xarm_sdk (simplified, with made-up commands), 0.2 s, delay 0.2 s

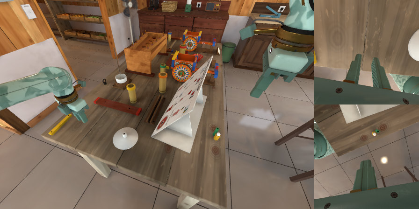R 433 -269 329, 1 -1 -100, 87 -50 1, 0. L 521 333 103, 0 1 -100, -43 -90 -1, 22. Base. Head 0 45. Camera 167 0 548, 71 0 -71, 0 -100 0
right.set_servo_cartesian([433.4, -268.6, 328.7, 179.5, 0.1, 60.0])
right.set_gripper_position(0)
left.set_servo_cartesian([520.9, 333.3, 103.2, -179.4, 0.4, -25.6])
left.set_gripper_position(168)
base.move(0.0, 0.0, 0.0)
head.move(0.0, 45.0)

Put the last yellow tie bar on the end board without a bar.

right.set_servo_cartesian([432.7, -268.4, 329.0, 179.5, 0.1, 60.0])
left.set_servo_cartesian([520.4, 333.4, 103.4, -179.4, 0.4, -25.6])
base.move(29.4, 56.4, 8.8)
